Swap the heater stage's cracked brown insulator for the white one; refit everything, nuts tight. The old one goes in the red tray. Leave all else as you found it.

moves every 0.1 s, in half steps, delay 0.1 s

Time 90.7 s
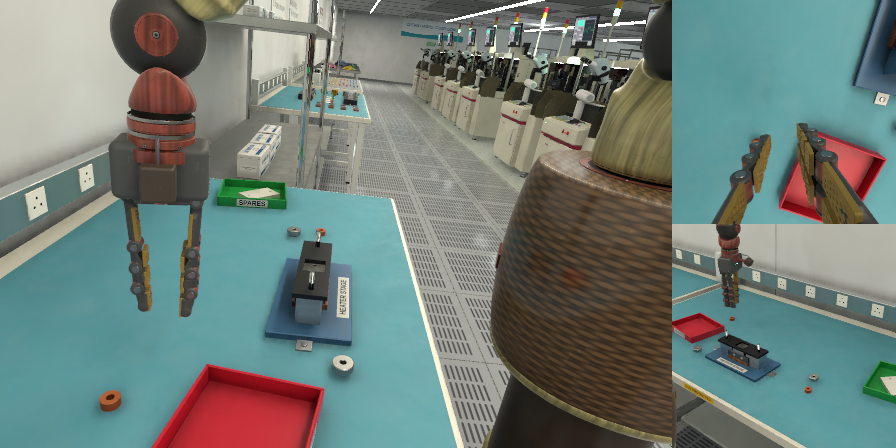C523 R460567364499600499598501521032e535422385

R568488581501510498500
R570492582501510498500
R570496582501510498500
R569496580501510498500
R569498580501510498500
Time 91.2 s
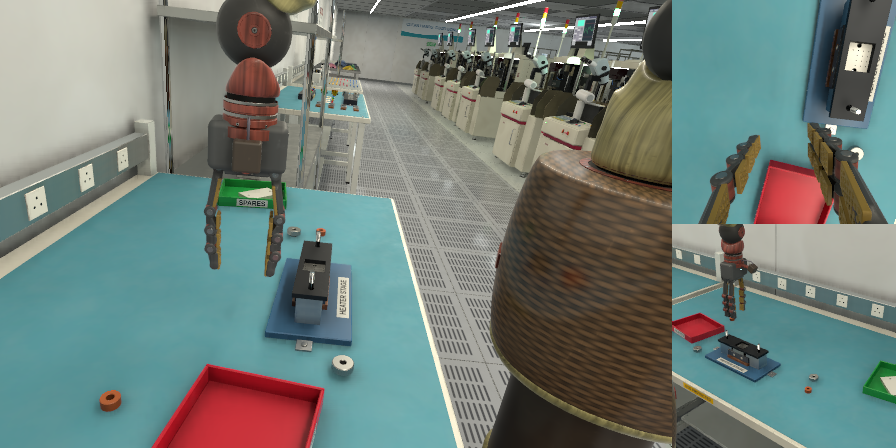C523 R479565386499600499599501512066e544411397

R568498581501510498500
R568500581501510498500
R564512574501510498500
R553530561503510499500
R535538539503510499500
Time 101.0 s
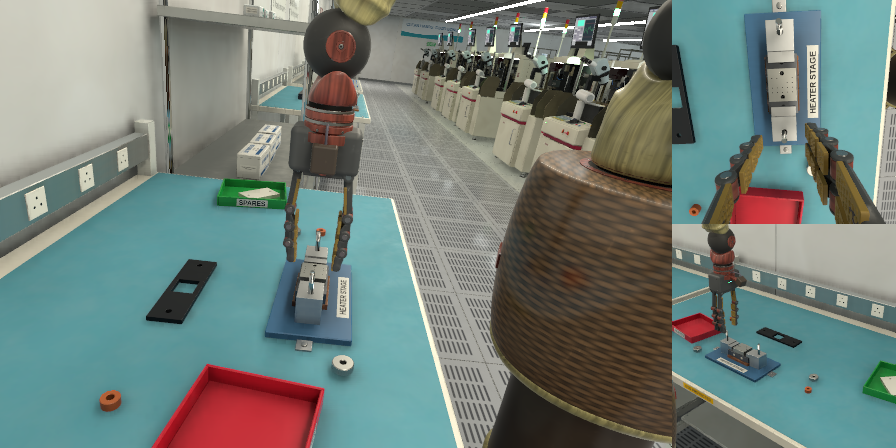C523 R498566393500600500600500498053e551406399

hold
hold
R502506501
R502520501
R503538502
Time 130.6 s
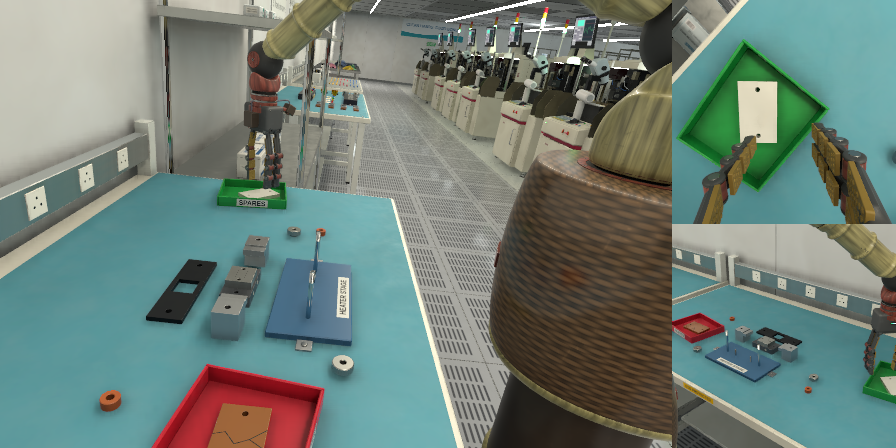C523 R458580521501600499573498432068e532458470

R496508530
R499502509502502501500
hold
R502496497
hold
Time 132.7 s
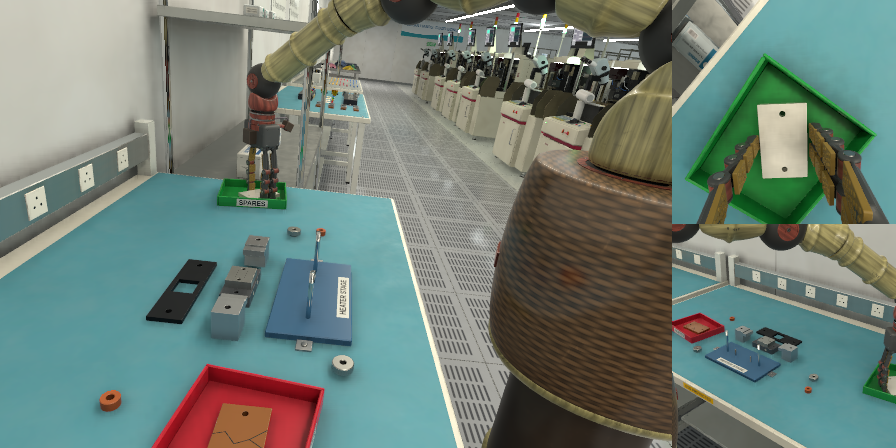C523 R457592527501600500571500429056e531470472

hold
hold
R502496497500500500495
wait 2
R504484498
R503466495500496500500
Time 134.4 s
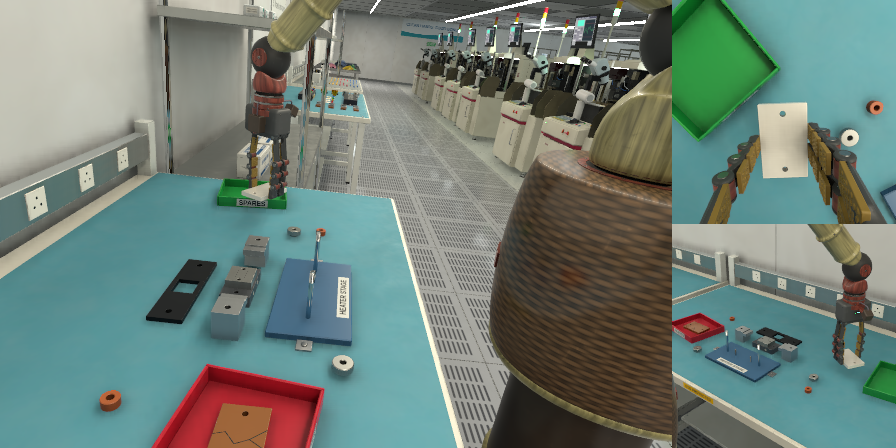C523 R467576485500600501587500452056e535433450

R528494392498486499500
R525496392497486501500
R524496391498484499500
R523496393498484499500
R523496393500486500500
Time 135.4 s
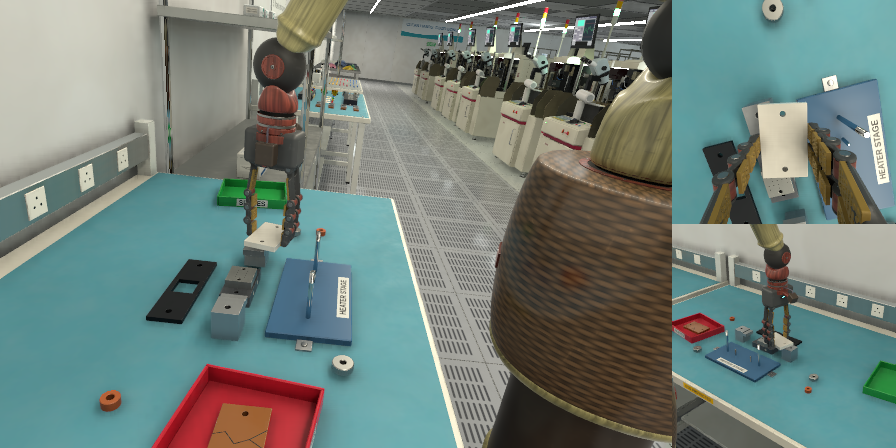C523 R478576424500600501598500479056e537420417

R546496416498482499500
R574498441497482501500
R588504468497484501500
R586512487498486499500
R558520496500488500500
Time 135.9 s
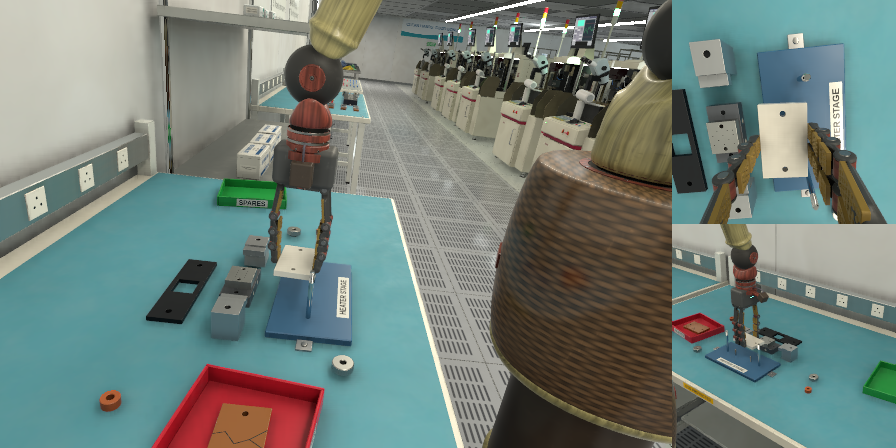C523 R496578410500600500600500495056e544415409

R526522499500492500500
R507514500
hold
hold
hold
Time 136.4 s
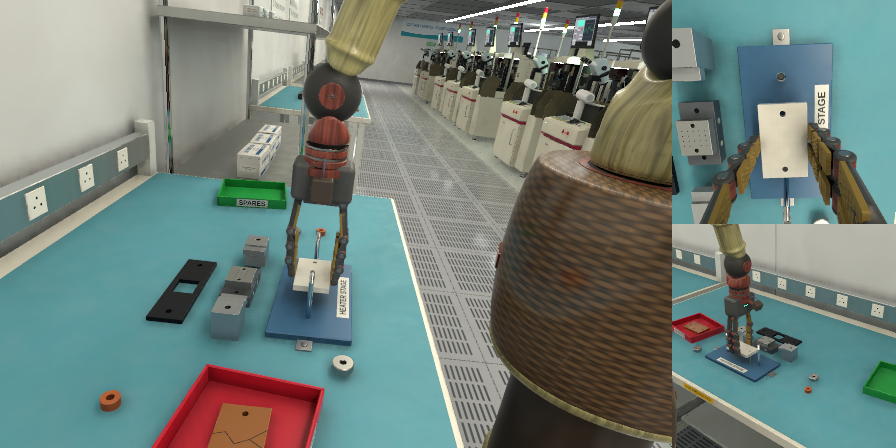C523 R499582409500600500600500498056e543417408

hold
hold
R502496504
R501496505
R502496504
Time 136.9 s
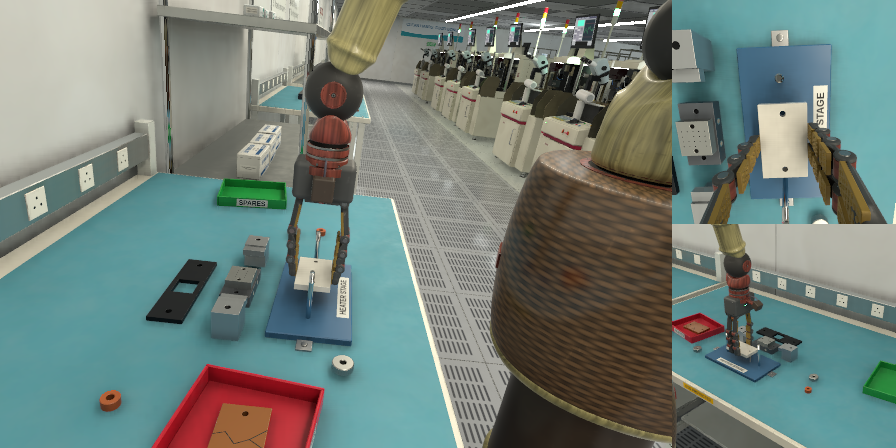C523 R499582410500600500600500498056e543417409

hold
hold
R503498499
R502500501
R502504501
R503506502
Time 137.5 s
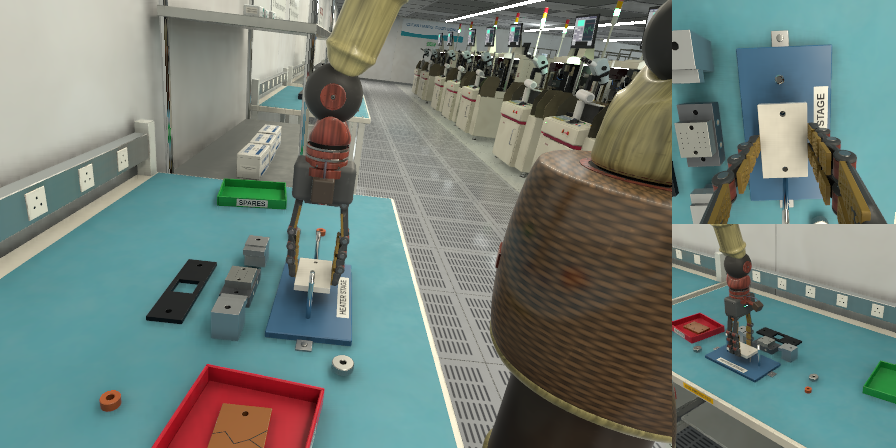C523 R499583410500600500600500498056e542417409

R503506502
R502506501
R502508501
R502508501
R502506501
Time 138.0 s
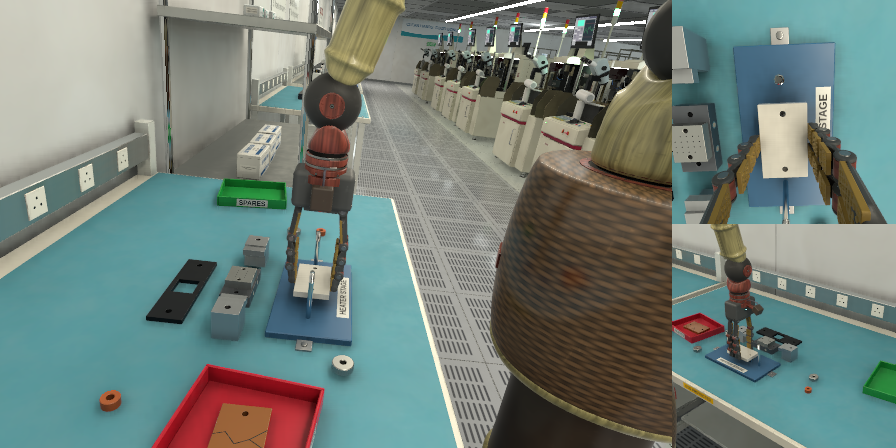C523 R499586410500600500600500498056e541420409

R502506501
R504506500
R504506500
R503506502
R503506502
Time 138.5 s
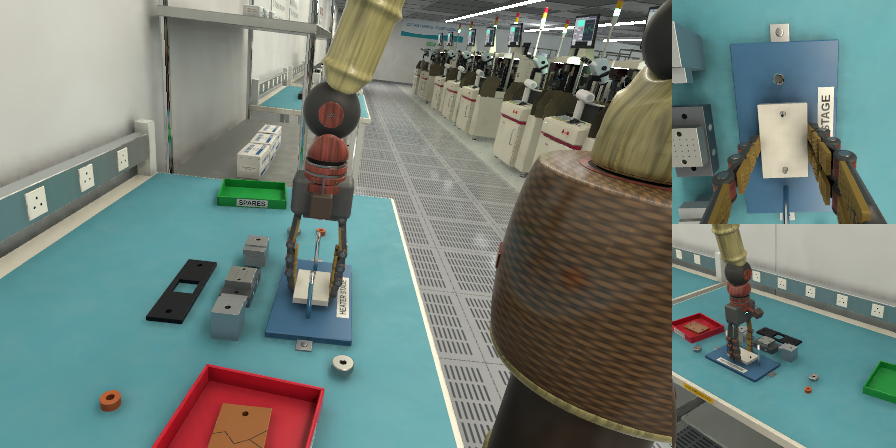C523 R499589410500600500600500498056e539422409

R502504501
hold
hold
R503496502500500500512
hold
hold
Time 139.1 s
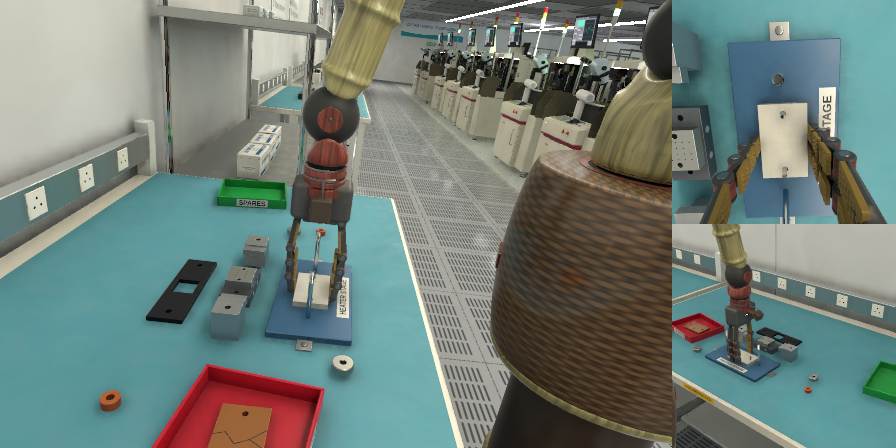C523 R499590410500600500600500498056e539423409

hold
hold
hold
R503496499
R503486499
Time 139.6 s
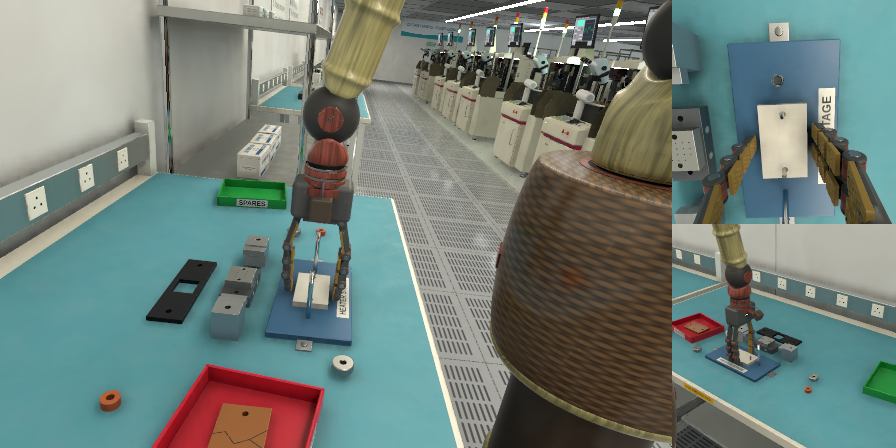C523 R499590410500600500600500498068e539423409

R499472502
R480454502
R457446503500500500494
R426458504
R406478503
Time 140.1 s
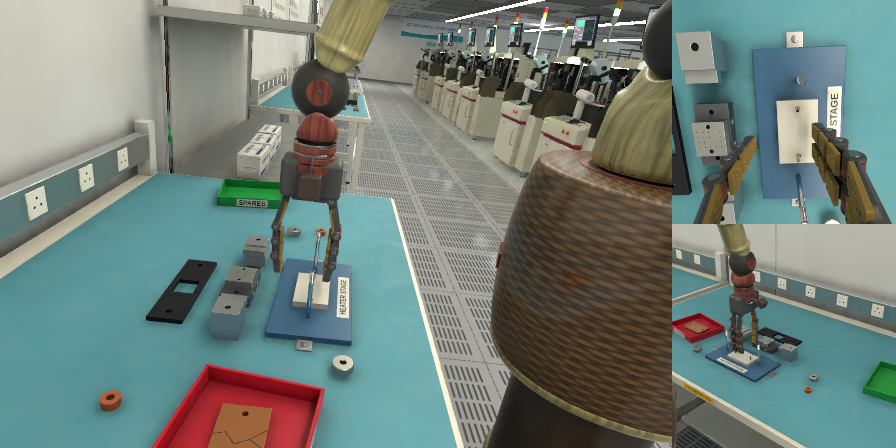C523 R489579410500600500600500498068e540418409

R403494504
R412504504
R442510504
R471510502
R491504499
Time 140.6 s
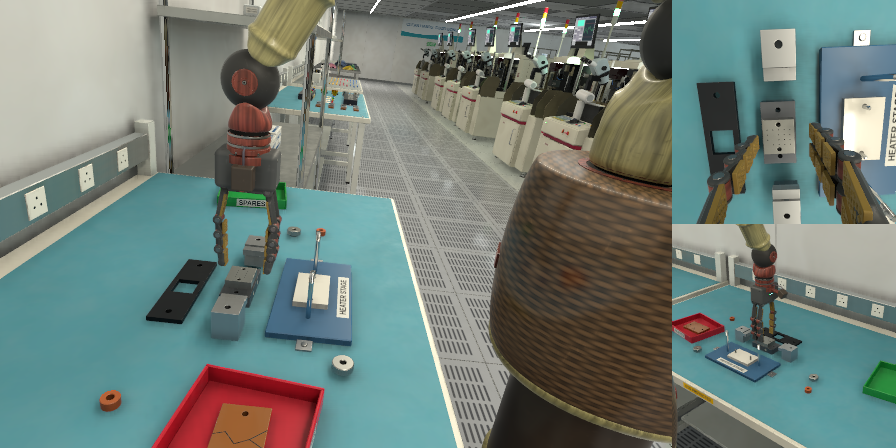C523 R469582411501600500600499498062e531427409

hold
R502496501
hold
hold
R502508501
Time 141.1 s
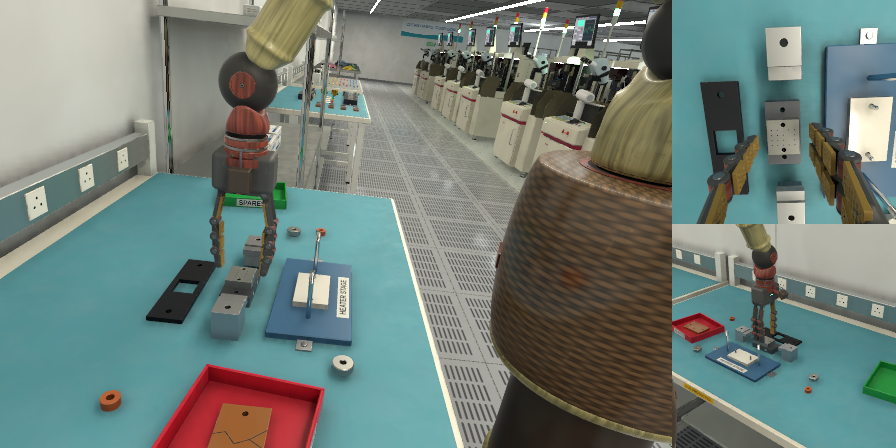C523 R469582411500600500600500498062e531427409

R502520501
R504532500
R502538501500500500480
R504532500
R504518500
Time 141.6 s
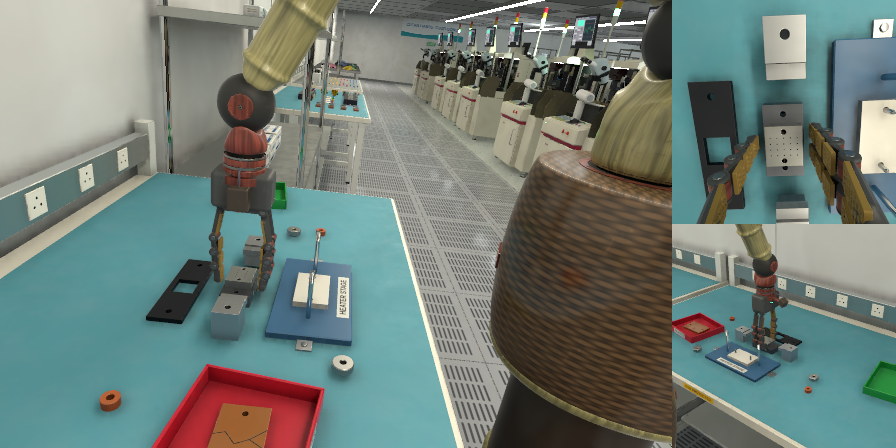C523 R469591411501600500600499498062e528434409

R502504501
hold
hold
hold
hold
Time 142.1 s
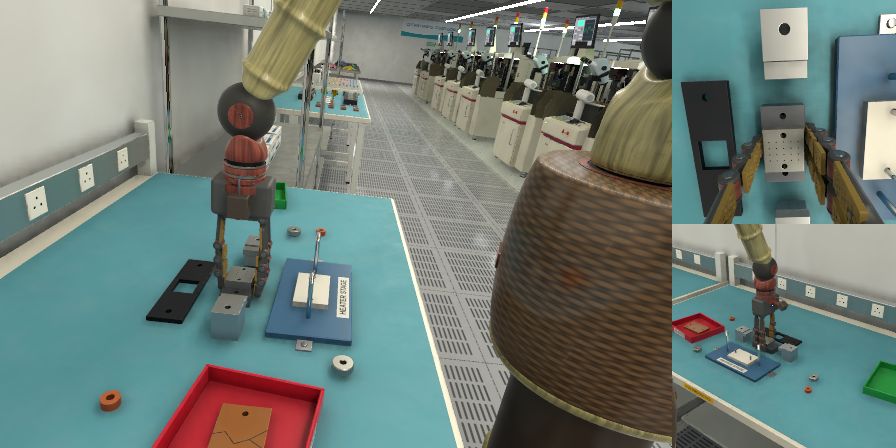C523 R469592411501600500600499498049e527435409

R503496502500500500490
hold
hold
hold
hold
hold
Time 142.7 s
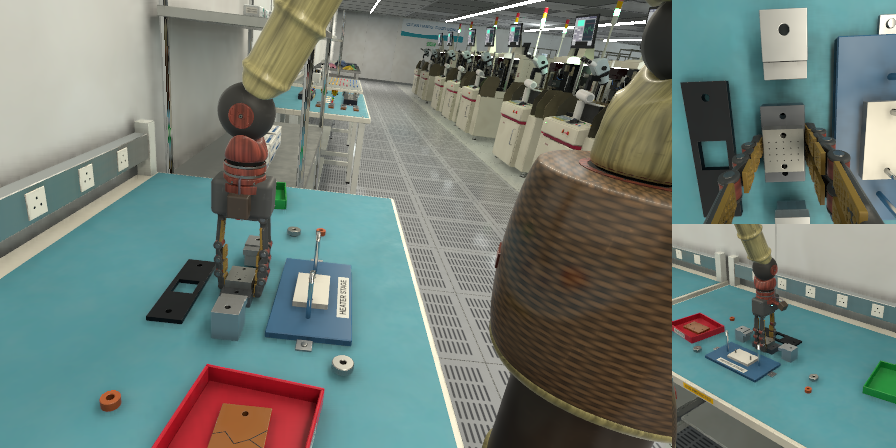C523 R469592411501600500600499498048e527435409

R502486501
R504474500
R510452499
R522434499
R548428500
R572442500
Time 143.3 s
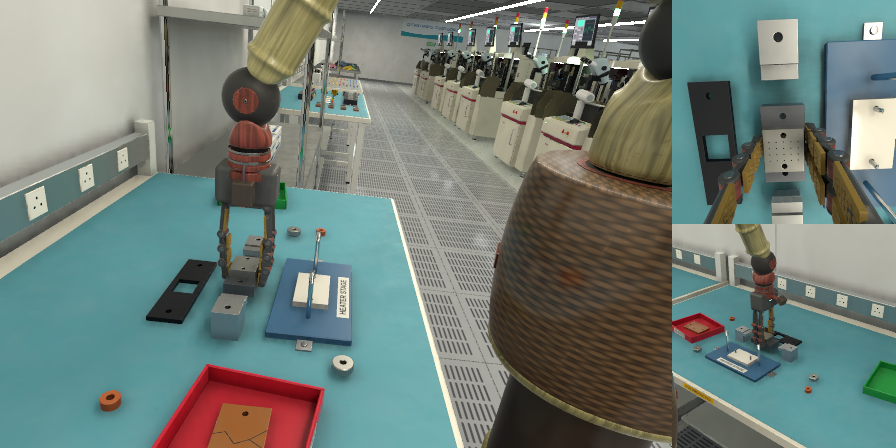C523 R472583411500600501600500498048e534424409

R588466500
R591486499
R582498499
R567502500
R547506499
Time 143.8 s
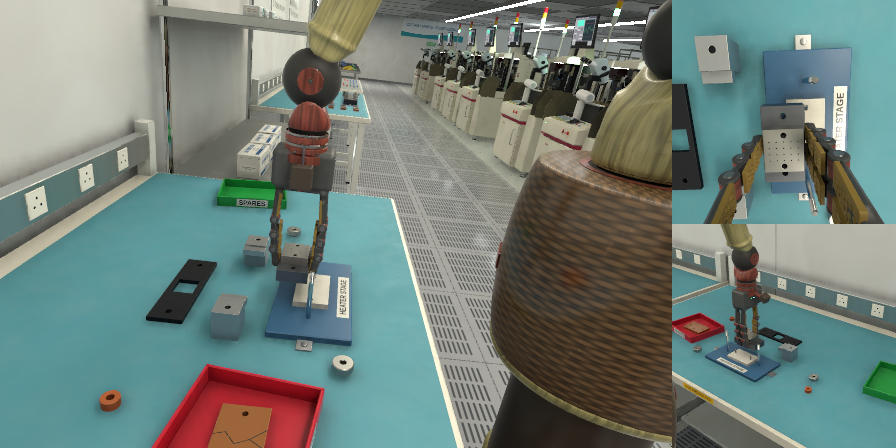C523 R495579410500600501600500498048e543415409

R525504501
hold
R504494500
hold
hold
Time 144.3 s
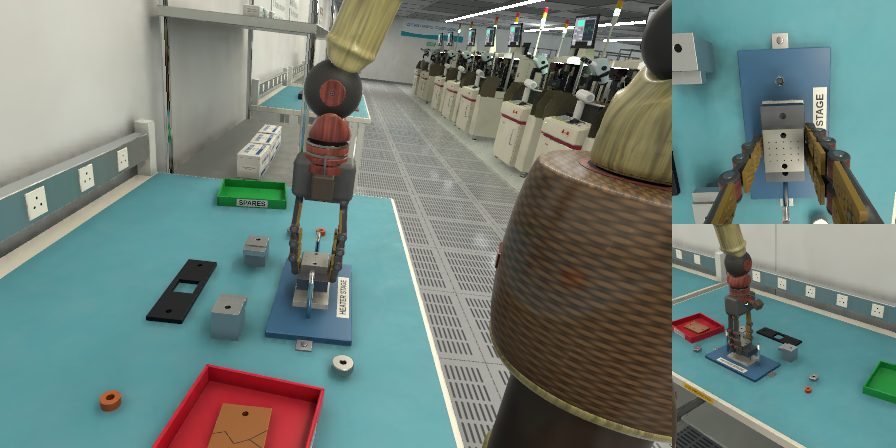C523 R499581410501600501600499498048e543416409

hold
R503494502
R501498503
R501500503
R502500501
R504500500
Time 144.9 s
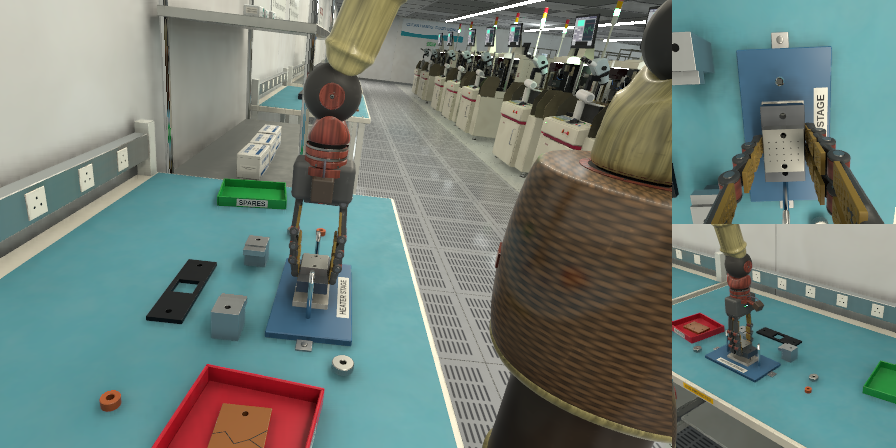C523 R499582410501600500600499498048e542417409

R503500499
R502500501
R503500502
R503500502
R502500501
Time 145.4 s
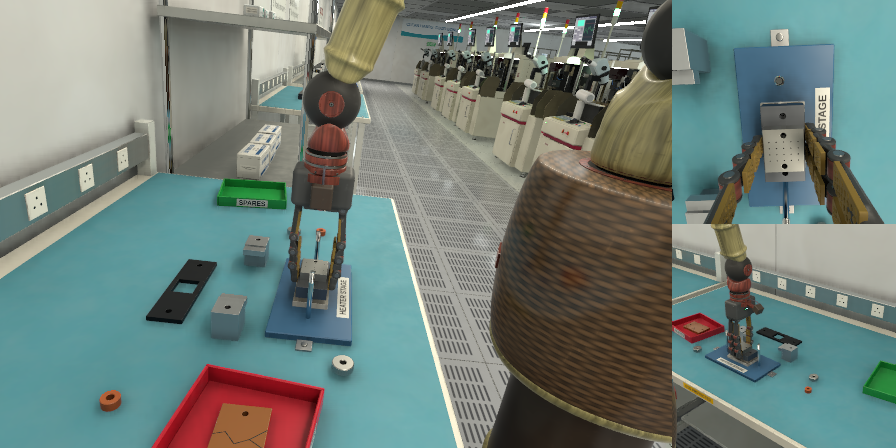C523 R499585410501600500600499498048e541419409

R502500501
R502498501
hold
hold
R502490501
hold
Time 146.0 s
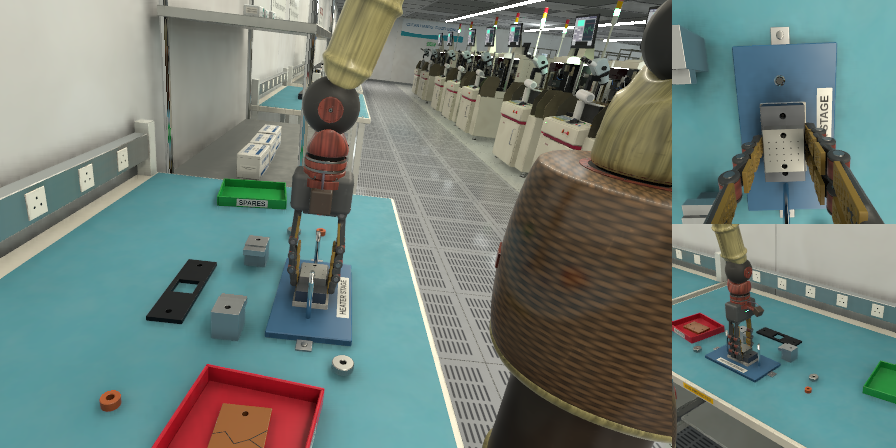C523 R499586410501600500600499498048e540420409

hold
hold
R504496500500500500512
hold
hold
hold
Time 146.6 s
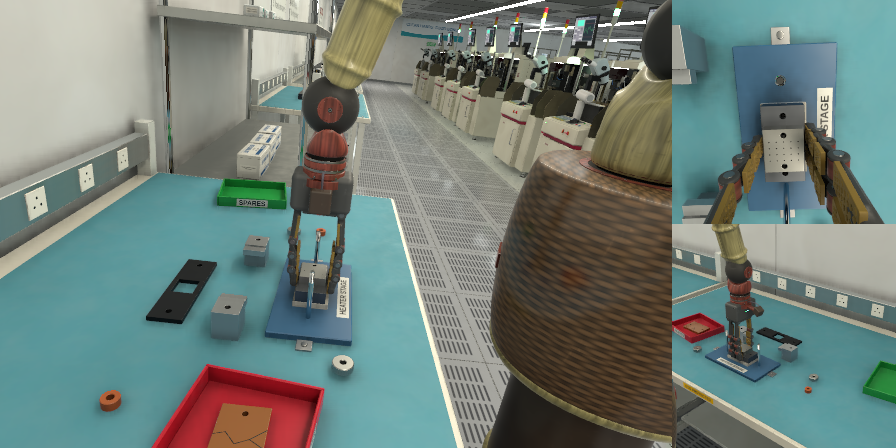C523 R499586410501600500600499498048e540420409

hold
R503498502
hold
R502492501
R504480500
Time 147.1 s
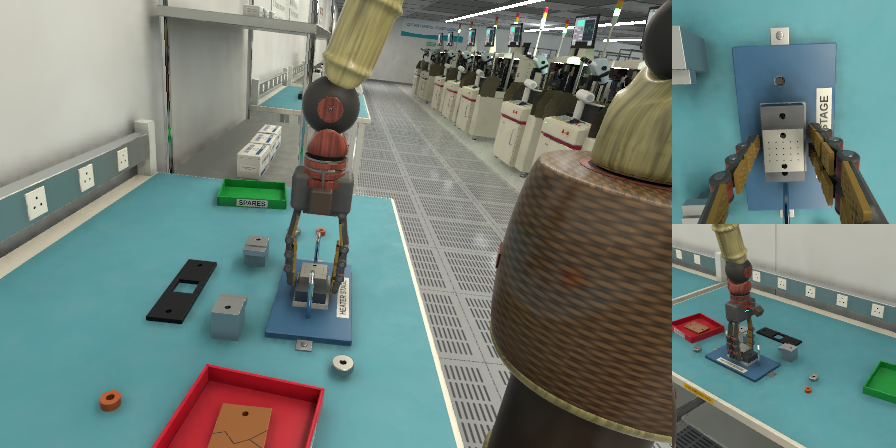C523 R499586410501600501600499498060e540420409

R504458500
R503434502
R495424509
R485426519
R465442537
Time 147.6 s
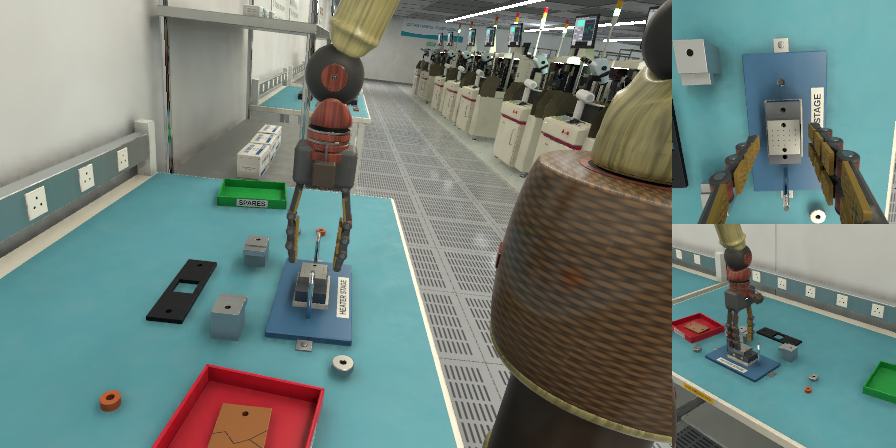C523 R498572411500600501600500498060e548409410

R444462557500500500492
R435482569
R431492571
R433506568
R437520565
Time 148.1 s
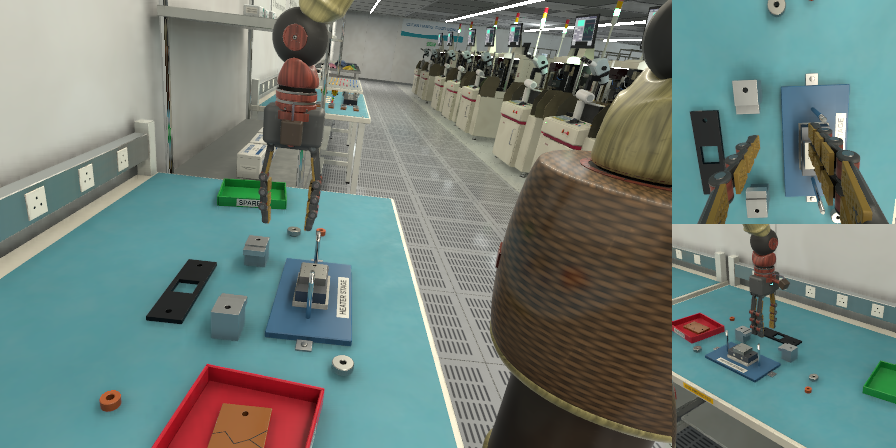C523 R481566427501600500600499498060e542413419

R450536554
R466550538
R485548519
R496534507
R502516501
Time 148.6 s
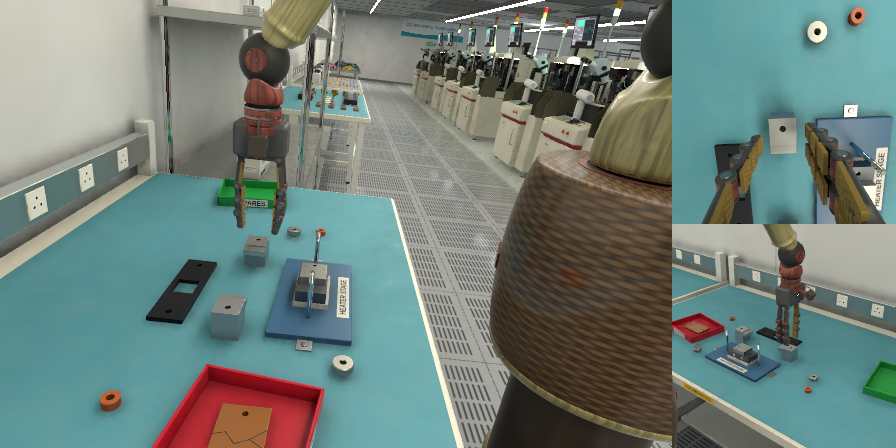C523 R470577438501600500600499498052e534425425

hold
hold
hold
R502504501
R503514499
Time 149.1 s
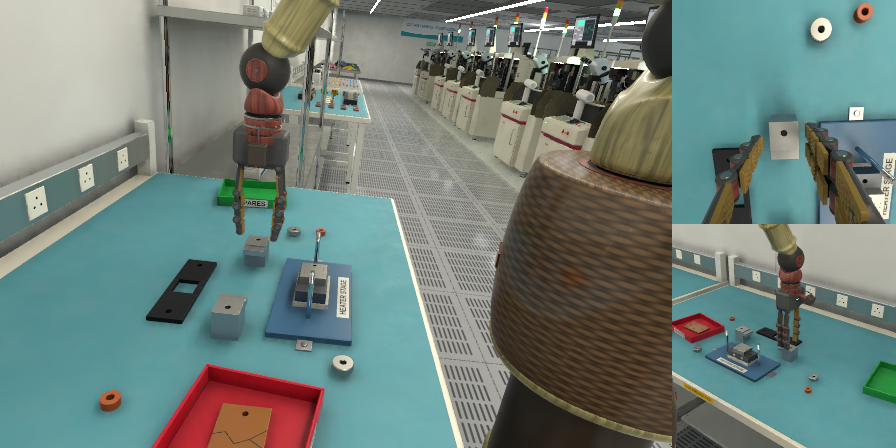C523 R470579438501600500600499498052e533426425

R503520499
R502520501500500500482
R503516502
R504510500
R504502500
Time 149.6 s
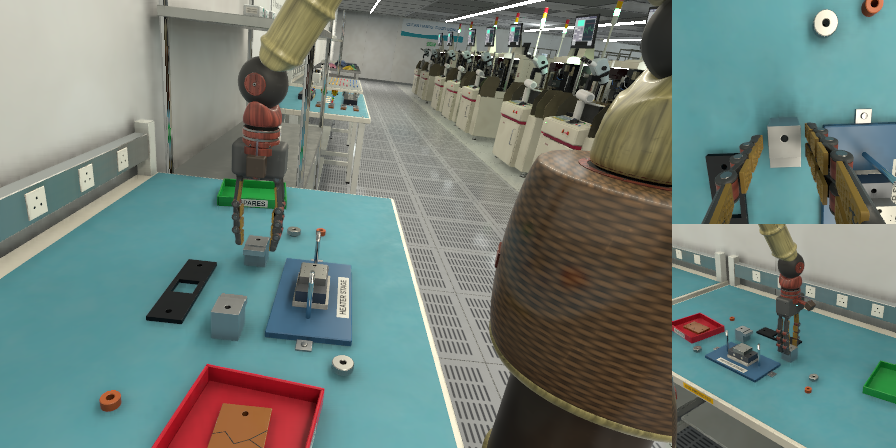C523 R470585438501600500600499498052e531430425

hold
hold
hold
R502498501
hold
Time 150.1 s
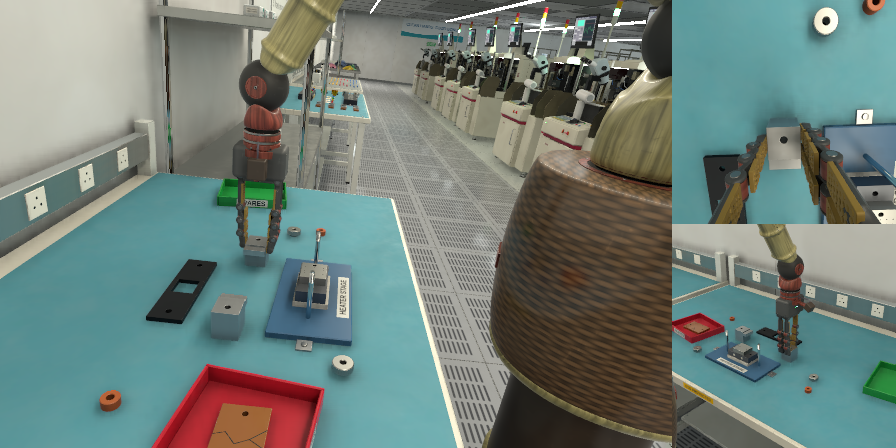C523 R471585438501600500600499498039e531430425

R502498501500500500493
R502498501500500500504
hold
R502496501
R504486500
R504474500
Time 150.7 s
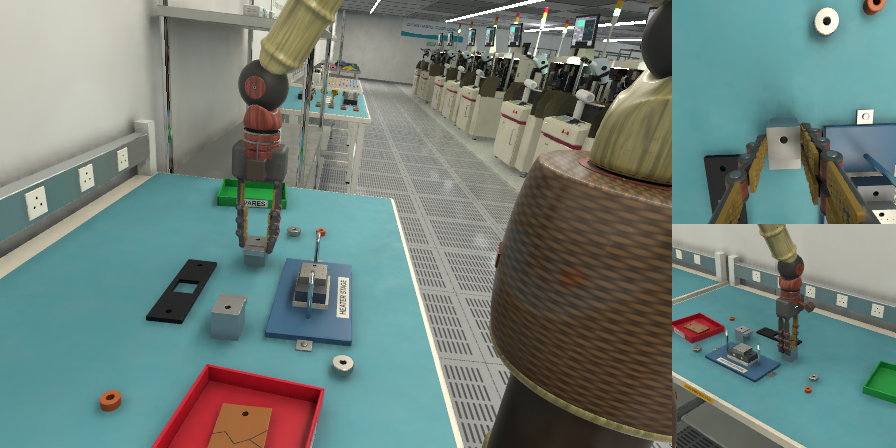C523 R471585438501600500600499498039e531430425

R504450500
R507428500
R514410496
R525406493
R543414486
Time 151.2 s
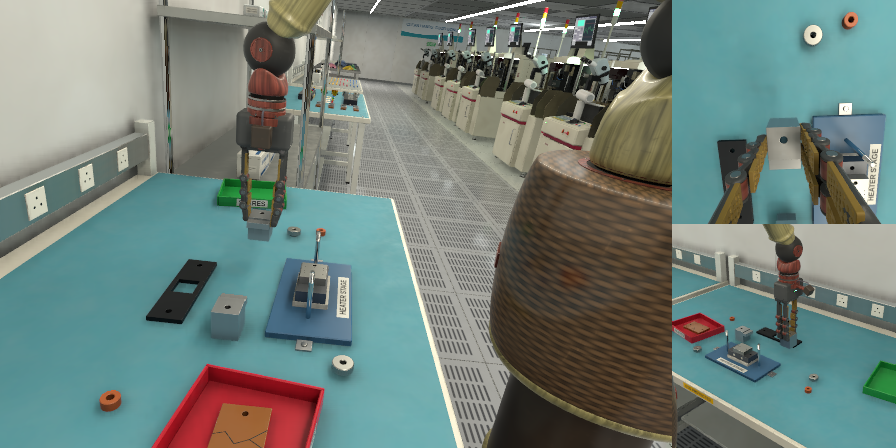C523 R473568437500600501600500498039e537419424

R559428479
R576454472
R584480470
R582500471498500499500
R570506476
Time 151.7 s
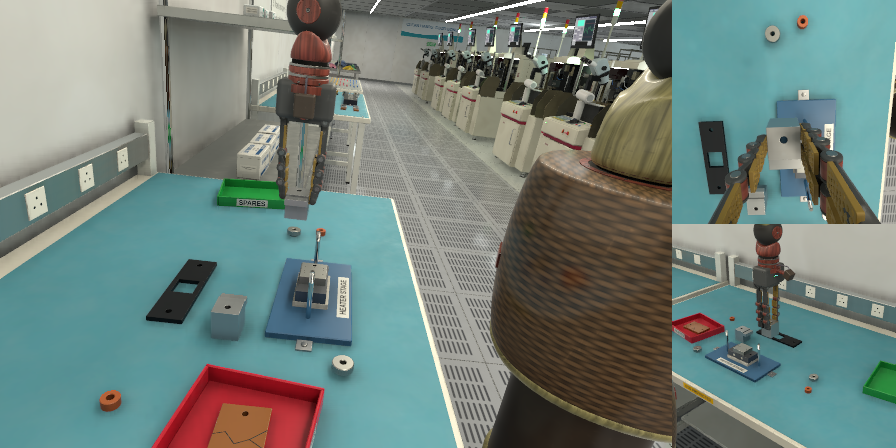C523 R493556429500600501600500498039e554402418

R547510486
R526510492
R511504497
hold
hold
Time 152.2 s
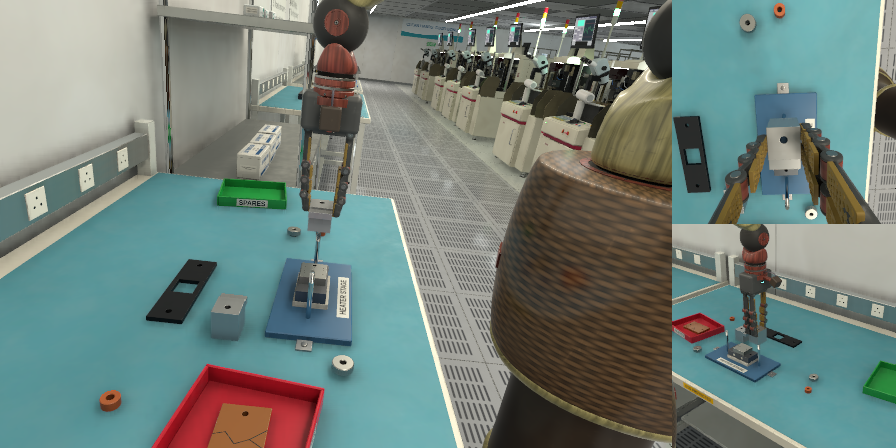C523 R499559427501600500600499498039e556402418

hold
hold
R502496501
R502500501
R502502501
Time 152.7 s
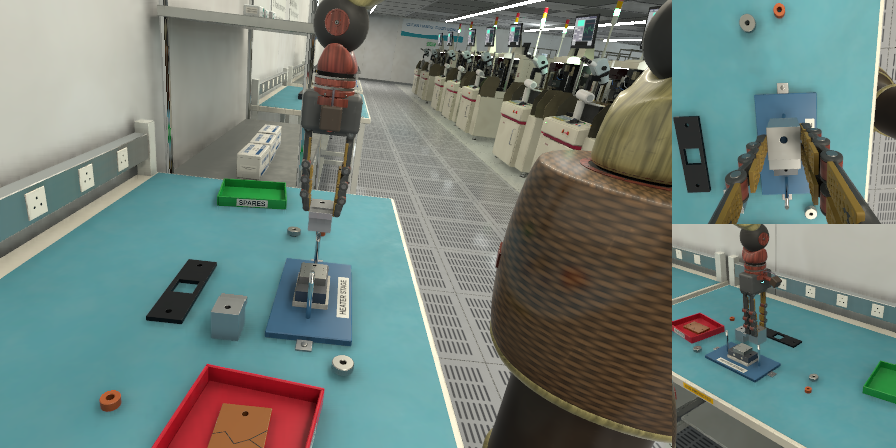C523 R499559427501600500600499498039e556402418

R503504502
R503504502
R504506500
R503506499
R502506501
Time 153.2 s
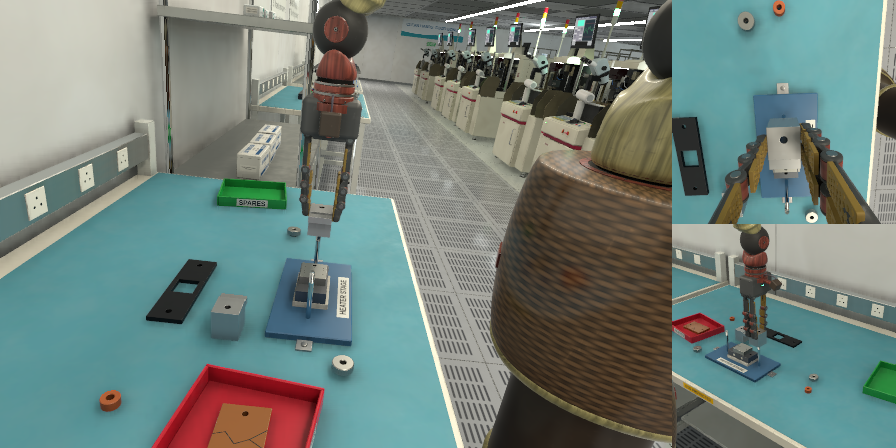C523 R499562427501600500600499498039e554403418

R502504501
R503504502
R503504502
hold
hold
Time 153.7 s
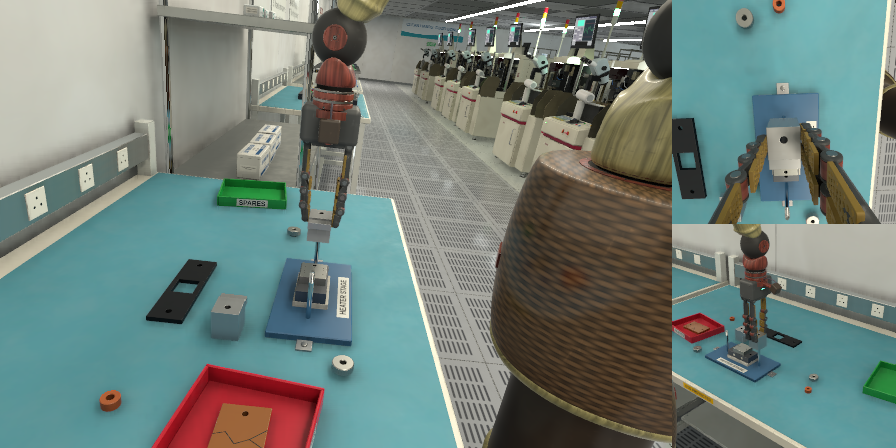C523 R499564427501600500600499498039e553405418

hold
R502506501
R502520501
R503534502
R502542501
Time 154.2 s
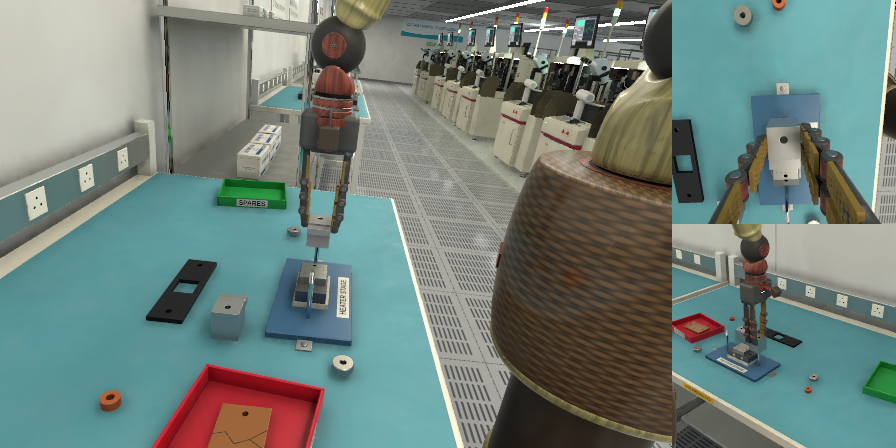C523 R499569427501600500600499498039e550408419

R503544502
R504542500
R503532502
R503522502
R503514502
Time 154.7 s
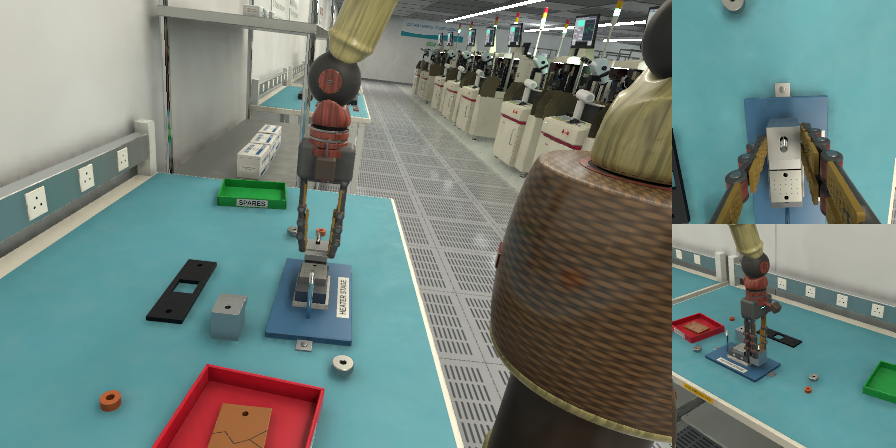C523 R499580427501600500600499498039e544416420

R503510502
hold
hold
hold
R502496501500500500511
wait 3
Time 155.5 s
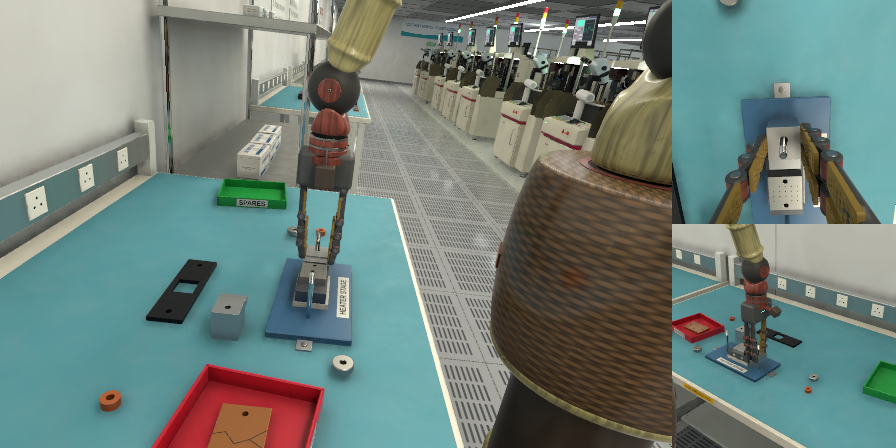C523 R499582427501600500600499498039e543417420

hold
hold
hold
hold
R503490502
R503476502
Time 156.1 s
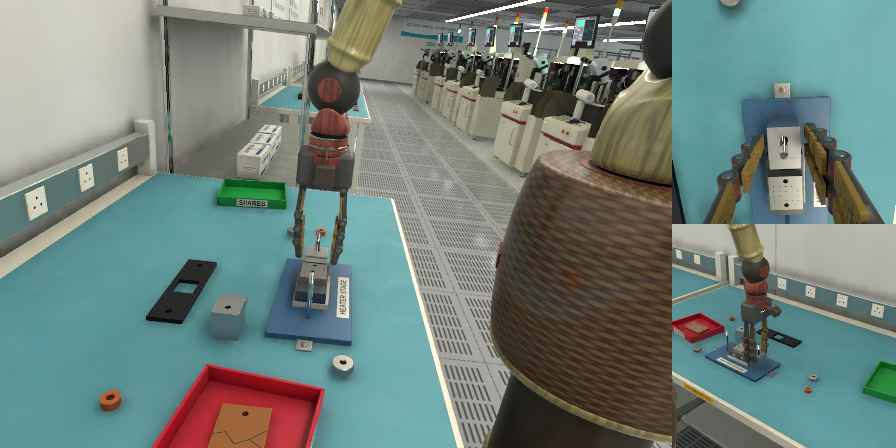C523 R499582427501600500600499498050e543417420

R502456501
R503434499
R504430498
R499442495
R487464479
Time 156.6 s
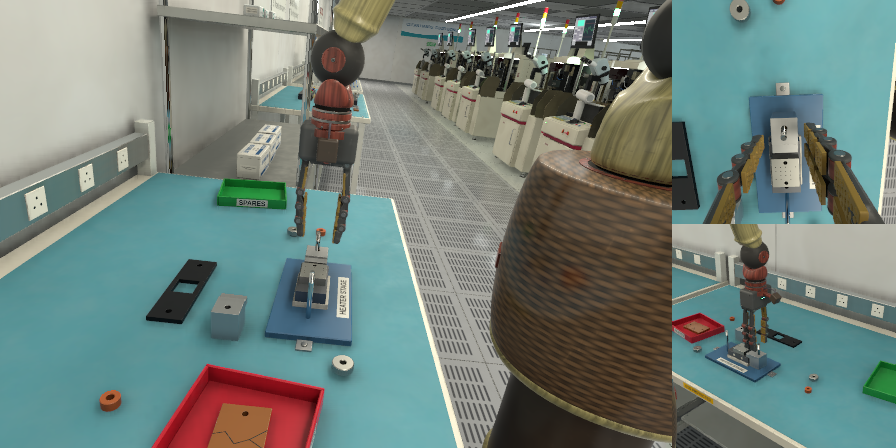C523 R499568427500600500600500498050e551407418

R470478457
R455488434500500500503
R444492417
R442494409
R441496410
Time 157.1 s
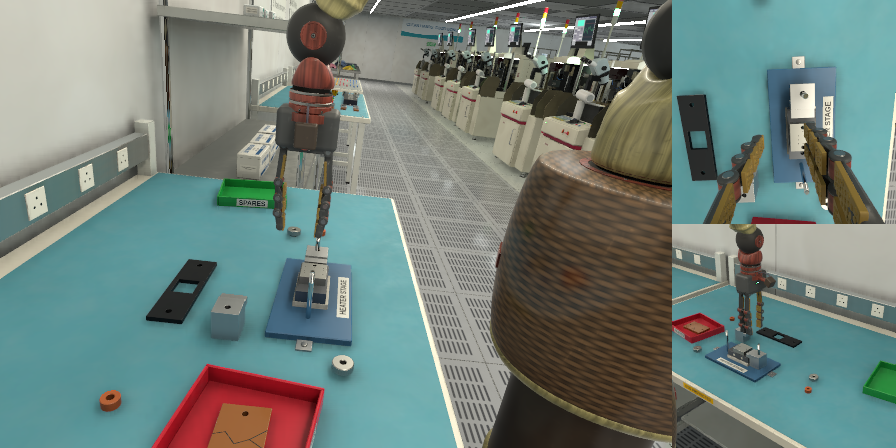C523 R488564410501600501600499498050e547409407

R443506411
R442518413
R447534423
R461552440
R476554461
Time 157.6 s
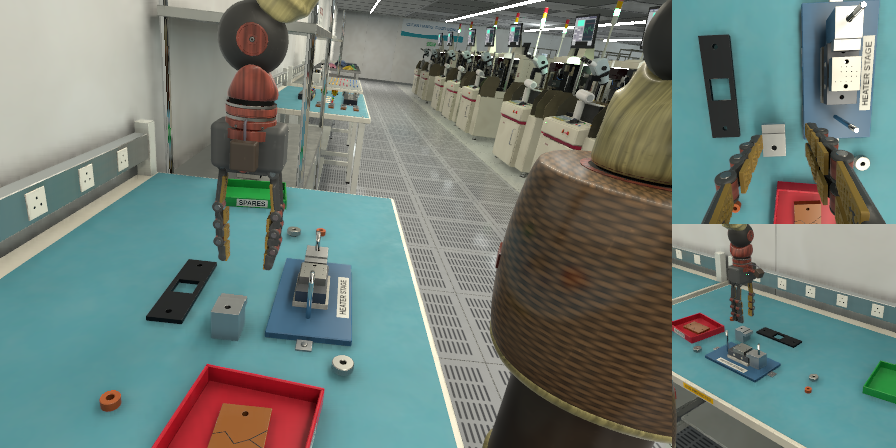C523 R472570387501600501600499498053e536420395

R491542483
R499522497
R505506503
hold
hold
